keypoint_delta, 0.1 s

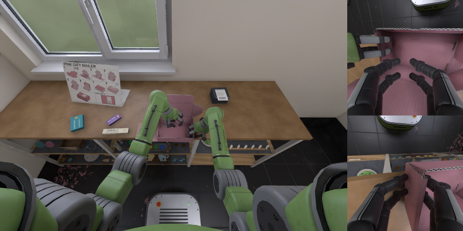R 135 773 401, -27 96 7, -96 -27 -2, 8, tips 19 0 145, 18 24 146, -18 23 145, -18 -1 145. L 18 687 436, 35 93 8, -94 35 3, 19, tips 19 17 147, 18 -18 146, -18 -18 146, -18 18 147. Base. Head 0 54. Camera 1604, 0 81 58, 100 0 0

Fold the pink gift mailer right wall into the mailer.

R500500500493498500507502500t500501500i500497499m500497499r500503499 L520505508538489498518488498t500495500i500505500m500505500r500495500 B500500500
